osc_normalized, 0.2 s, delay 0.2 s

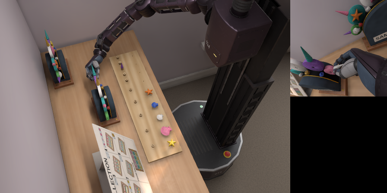R 587 -196 116, 2 97 -23, 96 -8 -28, 5, tips 13 31 104, 20 49 106, 5 48 105, -9 36 47, -18 35 43. Base. Camera 642 645 1215, -18 -51 -84, -94 34 0

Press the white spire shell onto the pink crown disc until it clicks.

[0.004, 0.002, -0.002, 0.000, 0.000, 0.000, 0.92, -0.019, -0.112, 0.039, 0.014, 0.066, 0.024, -0.001, 0.054, 0.025, 0.000, 0.000, 0.000, 0.000, 0.000, 0.000, 0.000, 0.000, 0.000]
